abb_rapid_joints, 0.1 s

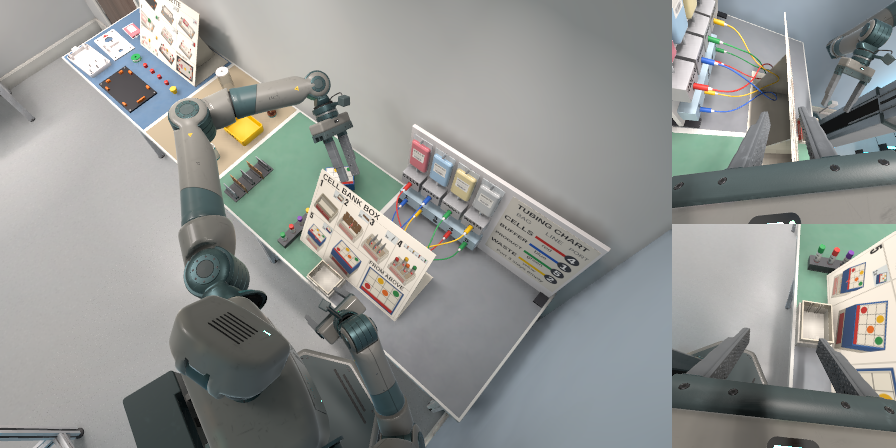R joints 21 3 -65 133 -141 97 -15, 251 183 962, -10 62 -77, 97 23 5, 104. L joints 97 79 -102 92 -39 82 -52, 497 419 1144, -9 -75 -65, -83 -31 47, 45. Torso joints 824. Camera 190 -171 2148, 17 42 -89, 85 -52 -8
T_ROB_R: MoveAbsJ [20.8,3.2,-64.6,133.1,-141.4,97.1,-15.0], vmax, fine, tool0;
T_ROB_R: g_MoveTo 104.3;
T_ROB_L: MoveAbsJ [96.9,78.9,-102.1,92.1,-39.3,81.9,-51.8], vmax, fine, tool0;
T_ROB_L: g_MoveTo 45.2;
Set_torso [824.2];

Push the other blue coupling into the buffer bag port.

T_ROB_R: MoveAbsJ [20.8,3.2,-64.6,133.2,-141.4,97.2,-15.0], vmax, fine, tool0;
T_ROB_L: MoveAbsJ [95.2,77.7,-102.5,91.4,-38.3,84.7,-54.8], vmax, fine, tool0;
